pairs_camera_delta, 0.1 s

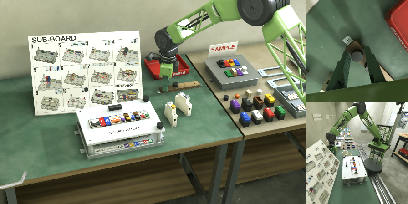R 52 -59 1958, -5 79 62, 15 -60 78, 32. Base. Camera 1165, 5 -79 -61

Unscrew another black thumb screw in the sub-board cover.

position x=+1 y=-12 z=-9 rotation rx=-0.1 ry=+2.2 rz=+1.7 | base forward=+0 left=+0 turn_left=+0.0
